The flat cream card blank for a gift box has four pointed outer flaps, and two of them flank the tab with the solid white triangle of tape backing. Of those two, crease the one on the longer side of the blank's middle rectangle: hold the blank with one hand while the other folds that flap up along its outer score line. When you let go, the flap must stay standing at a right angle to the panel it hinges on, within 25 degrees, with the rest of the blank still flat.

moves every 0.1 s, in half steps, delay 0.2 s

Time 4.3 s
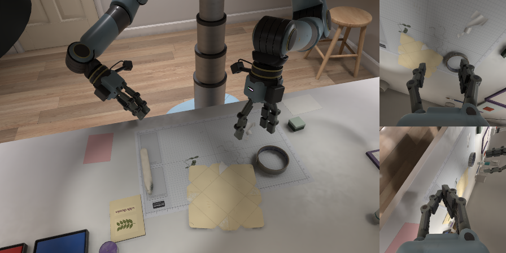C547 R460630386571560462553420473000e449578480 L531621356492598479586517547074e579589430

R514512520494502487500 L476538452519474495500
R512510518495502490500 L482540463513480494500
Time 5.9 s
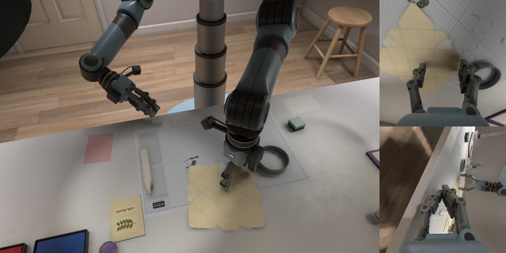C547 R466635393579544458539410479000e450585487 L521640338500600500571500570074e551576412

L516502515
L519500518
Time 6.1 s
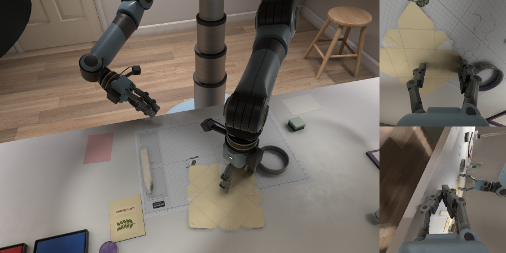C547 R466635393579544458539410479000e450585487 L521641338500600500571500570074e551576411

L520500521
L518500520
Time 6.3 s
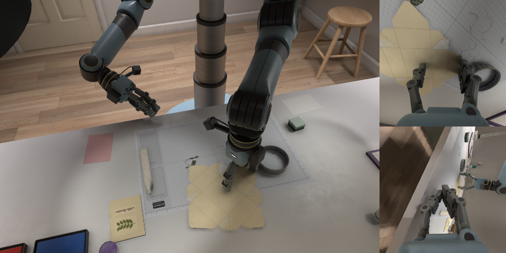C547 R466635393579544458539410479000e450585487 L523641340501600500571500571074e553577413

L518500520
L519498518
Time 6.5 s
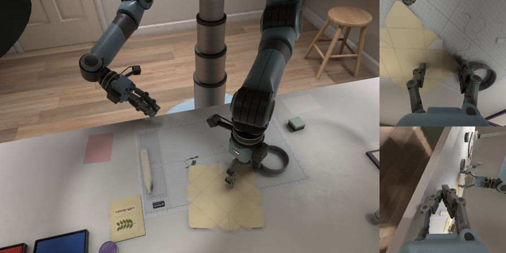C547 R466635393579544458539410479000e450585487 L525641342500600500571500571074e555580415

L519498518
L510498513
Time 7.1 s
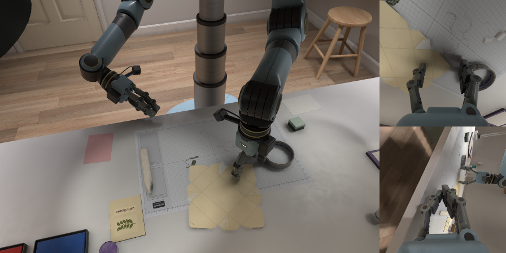C547 R466635393579544458539410479000e450585487 L529641346500600500571500570074e561584419

hold
L497502501
L496506500500498500500
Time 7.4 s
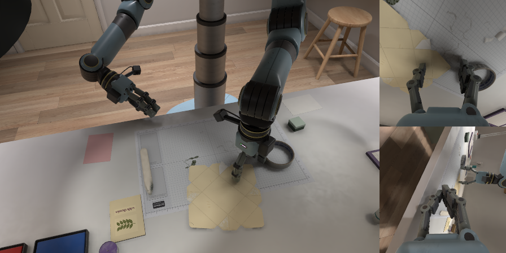C547 R466635393579544458539410479000e450585487 L529641346500600500571500570074e561584419

L494508498
L496506499
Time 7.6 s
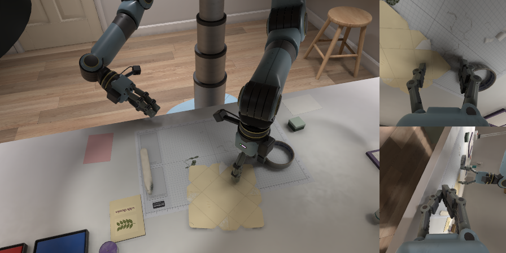C547 R466635393579544458539410479000e450585487 L529641346500600500571500571074e561584419

L499508502
L501508503
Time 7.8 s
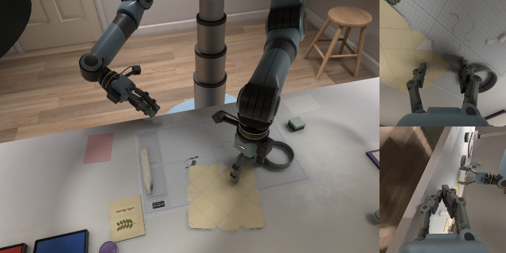C547 R466635393579544458539410479000e450585487 L528642345500600500570500571074e560583419

hold
hold
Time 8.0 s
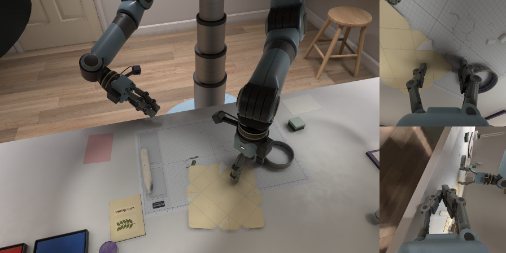C547 R466635393579544458539410479000e450585487 L528642345500600500570500571073e560583419

hold
hold
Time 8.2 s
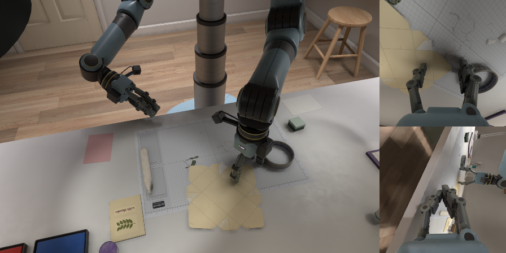C547 R466635393579544458539410479000e450585487 L528642345500600500570500571073e560583418

hold
hold
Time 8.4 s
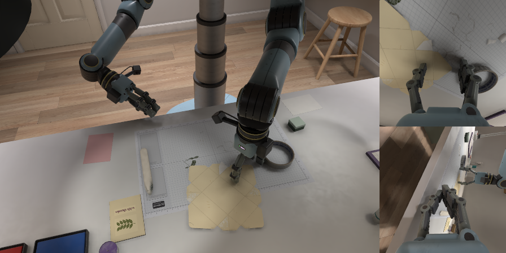C547 R466635393579544458539410479000e450585487 L528642345500600500570500571073e560583418

L501510503
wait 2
L501510503500500500494
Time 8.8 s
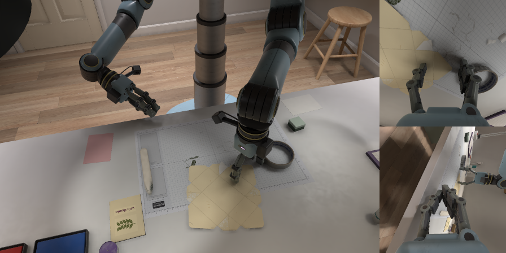C547 R466635393579544458539410479000e450585487 L528642345500600500570500571073e560583418

hold
hold
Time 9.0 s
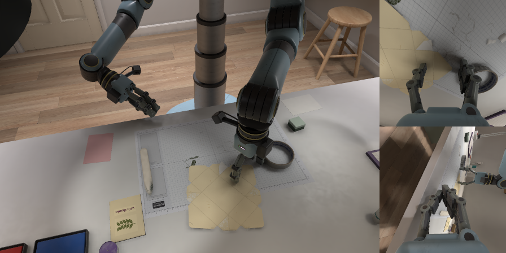C547 R466635393579544458539410479000e450585487 L528642345500600500570500571073e560583418

L501510503
hold
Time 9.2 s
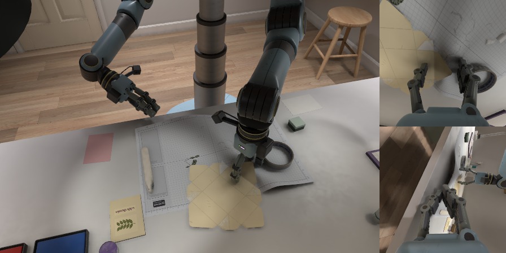C547 R466635393579544458539410479000e450585487 L528642345500600500570500571069e560583418

hold
hold
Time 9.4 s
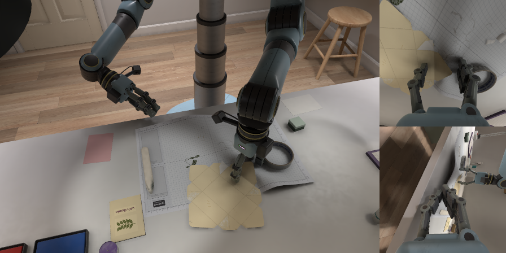C547 R466635393579544458539410479000e450585487 L528642345500600500570500571069e560583418

hold
L501498503503500499505
L501486503499500502500
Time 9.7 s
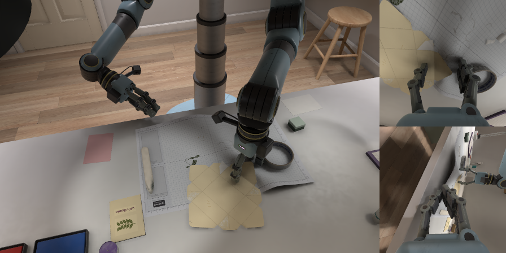C547 R466635393579544458539410479000e450585487 L528642345500600500570500571069e560583418

L500482500487500510500
L498482499477500521500
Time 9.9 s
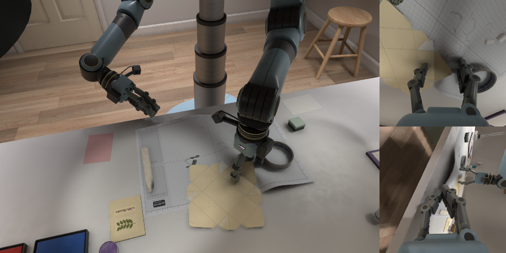C547 R466635393579544458539410479000e450585487 L528642345500600500570499571069e560583418

L500486500475500527500
L499486497474500528500
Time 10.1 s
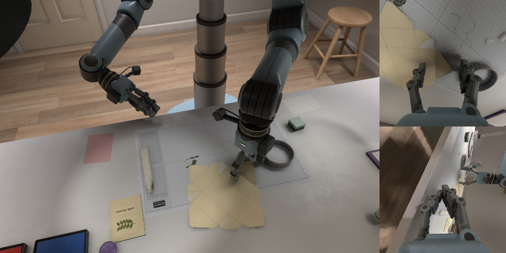C547 R466635393579544458539410479000e450585487 L528640345497600497570504571074e562585420

L497488497472500528500
L496488499472502528500
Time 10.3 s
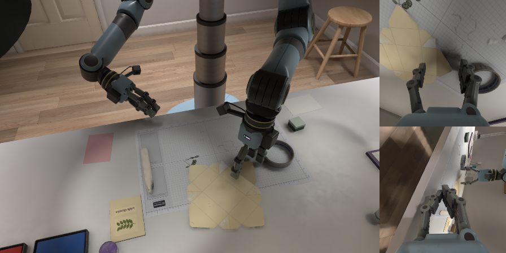C547 R466635393579544458539410479000e450585487 L528638345490599489569514571074e570587424

L496490499472502528500
L497492497473500526500
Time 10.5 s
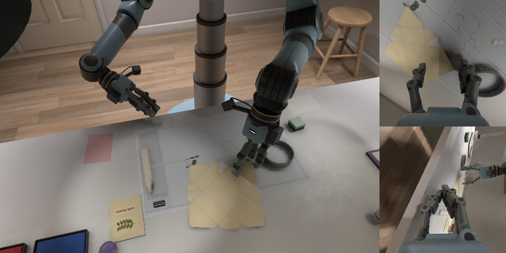C547 R466635393579544458539410479000e450585487 L527637345478595477567532568074e577589428

L492494493482500519500
L489496489489500511500
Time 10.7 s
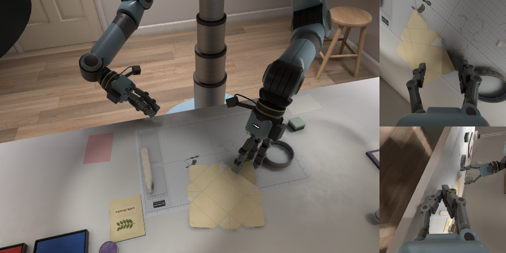C547 R466635393579544458539410479000e450585487 L527636345469589468563545563074e584590433

L488498487493500506500
L489500489496500505500
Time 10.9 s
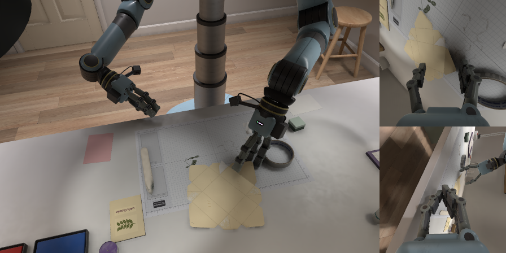C547 R466635393579544458539410479000e450585487 L527635344462584461559554560074e588590435

L494498493
hold
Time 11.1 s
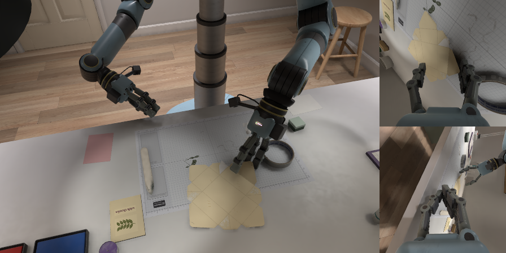C547 R466635393579544458539410479000e450585487 L525635342460582459558557558074e587590435

L500498500
hold
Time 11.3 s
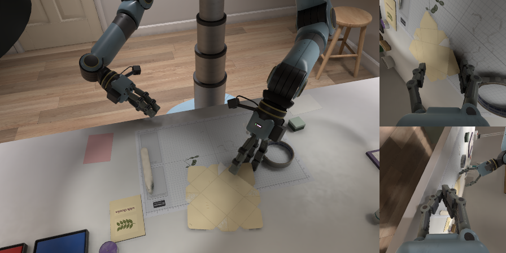C547 R466635393579544458539410479000e450585487 L524635342459581459557558558074e587590435

L500500500500500500460
L500500500500500500460
L499498502500500500460
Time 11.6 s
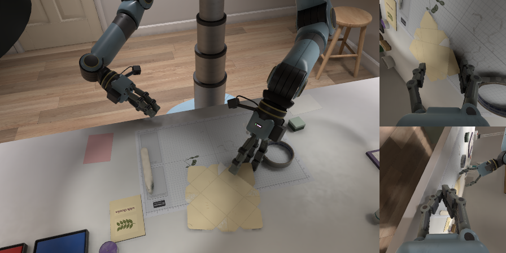C547 R466635393579544458539410479000e450585487 L524635341459581459557558558074e587590435

L499498502500500500460
L500500500500500500460
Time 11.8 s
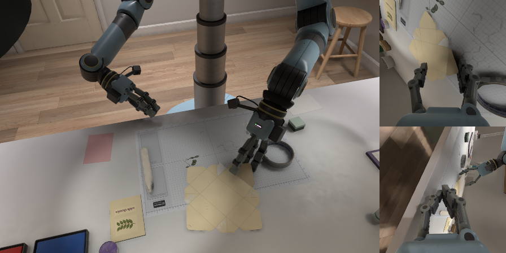C547 R466635393579544458539410479000e450585487 L524635341459581459557558558063e587590435

L500500500500500500464
hold
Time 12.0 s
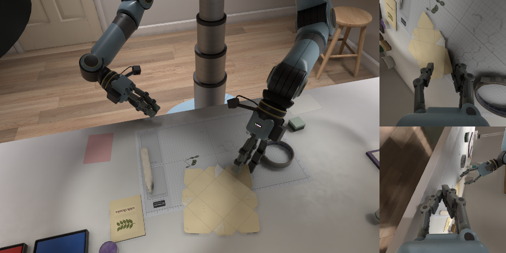C547 R466635393579544458539410479000e450585487 L524635342459581459557558558036e587590435

hold
hold
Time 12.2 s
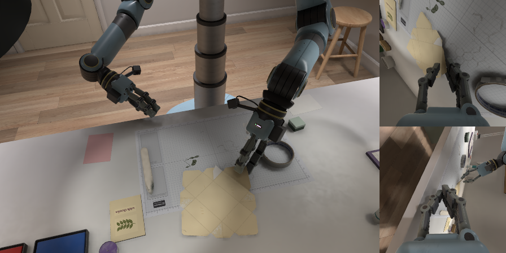C547 R466635393579544458539410479000e450585487 L524635341459581459557558558014e587590435

hold
hold
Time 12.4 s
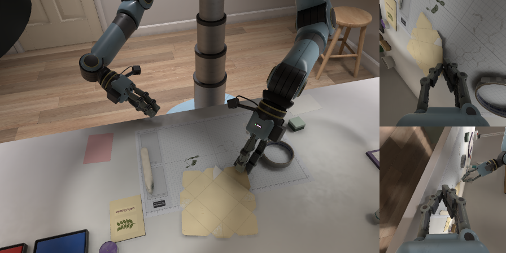C547 R466635393579544458539410479000e450585487 L524635341459581459557558558000e587590435

hold
hold
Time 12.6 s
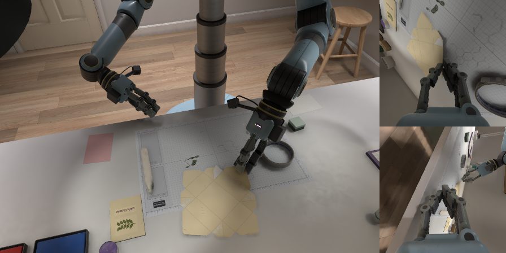C547 R466635393579544458539410479000e450585487 L524635341459581459557558558000e587590435

L496500516497500501500
L489500534497500503500
L482500553496498505500
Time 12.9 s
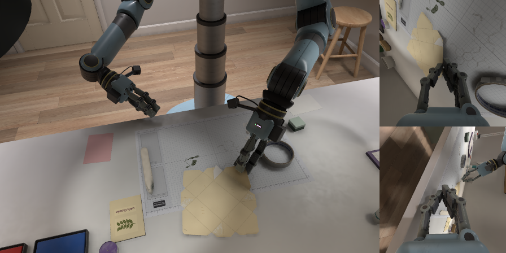C547 R466635393579544458539410479000e450585487 L524635341459581459557558558000e587590435

L476500566496498505500
L472502577493498506500
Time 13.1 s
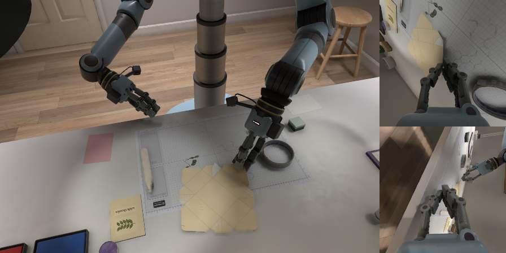C547 R466635393579544458539410479000e450585487 L523635345459581458557559557000e588591438

L471500581493498506500
L471500581493498506500
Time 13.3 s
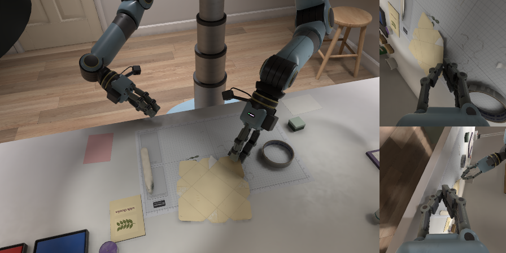C547 R466635393579544458539410479000e450585487 L521635352458579456555561557000e589593444

L469502580495498507500
L470504583495498507500
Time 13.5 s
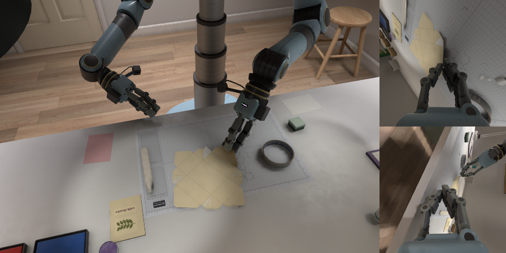C547 R466635393579544458539410479000e450585487 L518635360457577453553564556000e589596452

R503500499 L470502583493498506500
R508502495 L471500579493498506500
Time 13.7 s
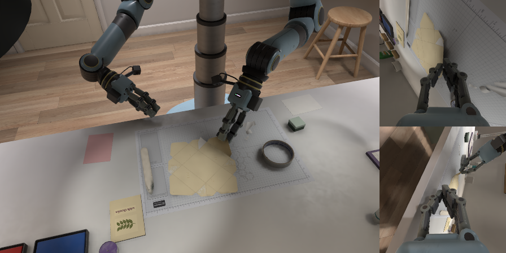C547 R466635393579544458539410479000e450585487 L515635369455575451551566555000e588598461

R514504491 L474502573495498507500
R517506485 L478502562496498505500
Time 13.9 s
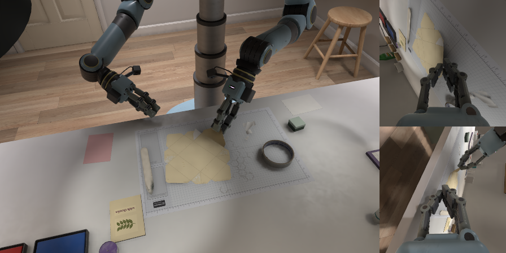C547 R466635393579544458539410479000e450584487 L511635378454573449549569554000e586599471

R517508483498500499500 L480502550497498503500
R516506487 L485502539497500503500
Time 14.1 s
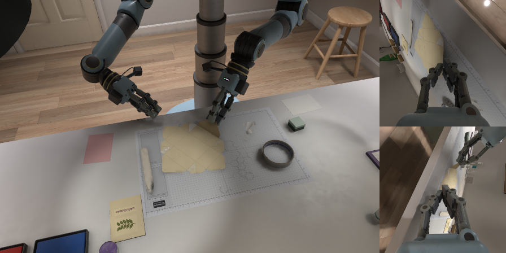C547 R468636392579544458539410479000e451584486 L509636386453571447547571553000e582600481

R510506491 L489500528
R506502496 L496500516499500502500
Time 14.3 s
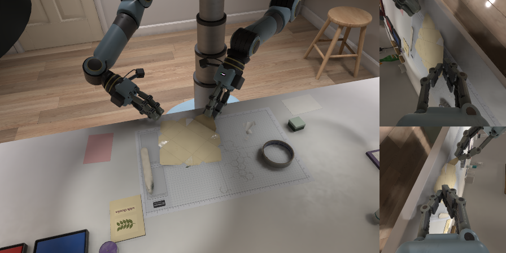C547 R469636391579544458539410479000e450582483 L507636390453570446546572552000e578600489

hold
L500500500
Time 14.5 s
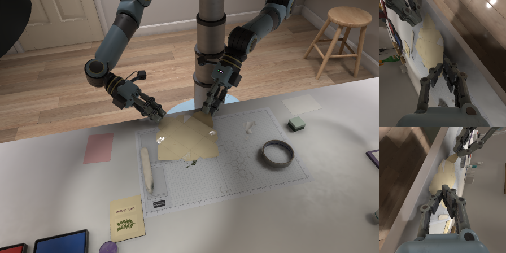C547 R471637389580543458538410480000e450581482 L505636394452568445545573551000e577599493

hold
R502500501
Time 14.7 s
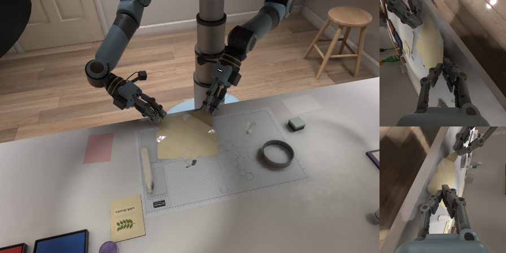C547 R471638389579543458539410480000e450580482 L505636395452568445545573551000e576599494

R511502504500494500500
R518504509500488500500
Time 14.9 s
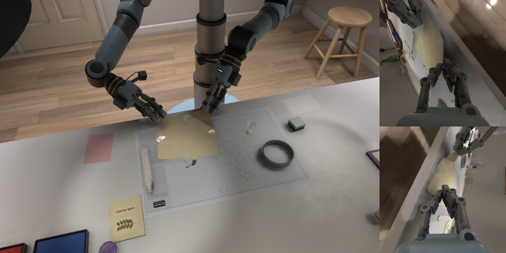C547 R471638389579544458539410480000e450581482 L505636395452568445545573551000e576599494

R514504508500490500500
R505504504
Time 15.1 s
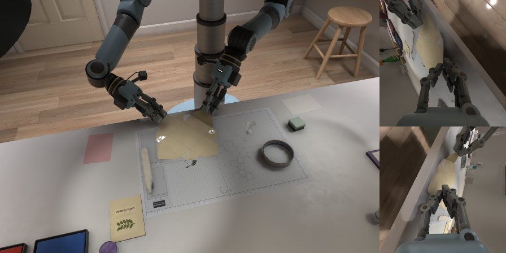C547 R472638389580544459539410480000e450580481 L505636395452568445545573551000e576599494

hold
R500502500
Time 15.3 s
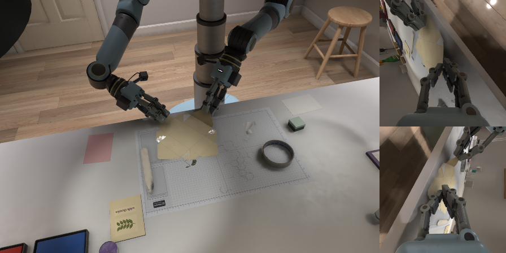C547 R474639390582544462540410482000e449578480 L505636395452568445545573551000e576599494

R500504500
hold
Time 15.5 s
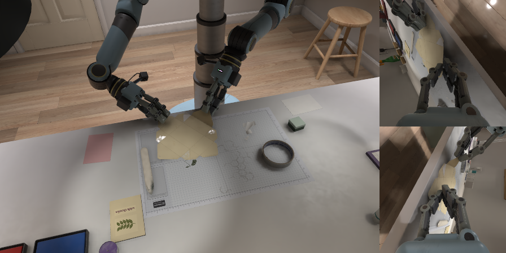C547 R474639390582543462540410482000e449578479 L505636395452568445545573551000e576599494

R500502500
R502504501
